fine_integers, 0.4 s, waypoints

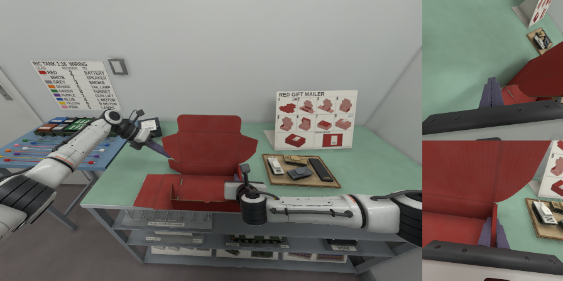R 561 -92 27, 82 0 -57, 0 -100 -1, 9. L 642 214 69, 17 -62 -77, -46 -74 50, 0. Base. Head 2 38. Camera 156 3 532, 79 3 -61, 4 -100 0
56106,-9179,2686,-27820,69,-14471,896,64181,21354,6887,24341,-5264,4153,0,0,0,0,418,6594

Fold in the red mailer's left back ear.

56087,-9184,2248,-27615,138,-14869,434,61793,20127,4120,24508,-5299,4160,493,0,-1,1,421,6595
